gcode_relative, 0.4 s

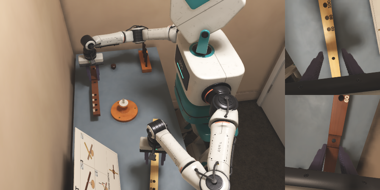R 548 -324 70, 2 -1 -100, 100 1 2, 36. L 300 252 70, 0 0 -100, 98 -22 0, 56. Base. Camera 439 789 1143, -10 -66 -75, -99 16 0

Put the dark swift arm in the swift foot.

T1 G91 G1 X-54.5 Y71.4 Z32.0 A0.1 B0.3 C-0.6 S23.0
